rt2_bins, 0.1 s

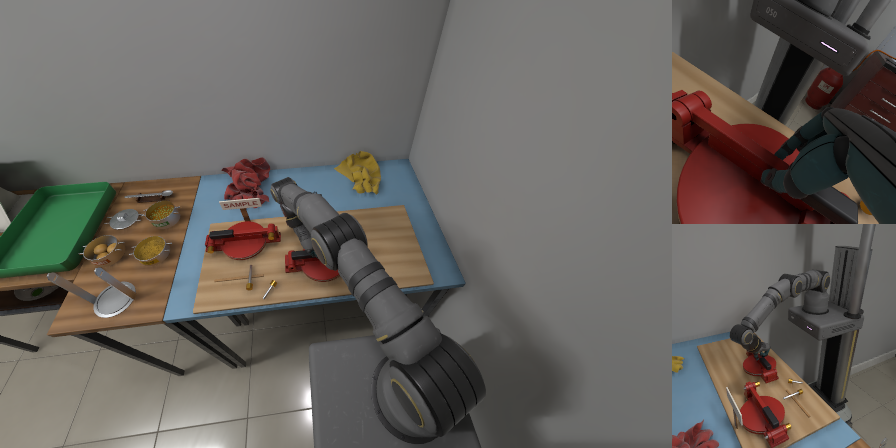R 461 144 70, 1 -34 -94, -100 -4 1, 4, tips 14 26 104, 13 52 105, 5 34 54. Base. Camera 15 150 776, 61 -8 -79, -13 -99 0

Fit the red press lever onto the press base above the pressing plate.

0 128 128 128 128 128 128 202 128 124 128 128 132 128 128 129 130 128 128 128
